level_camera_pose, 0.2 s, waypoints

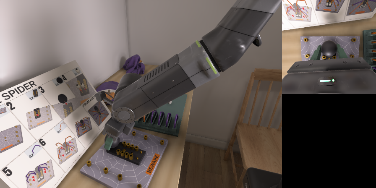R -108 404 410, -35 93 14, 37 0 93, 50. Base. Camera 459, -1 48 88, 100 2 0
R473601353465593514537500593050 B500500500

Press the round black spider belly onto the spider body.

R473602353465593514537500593037
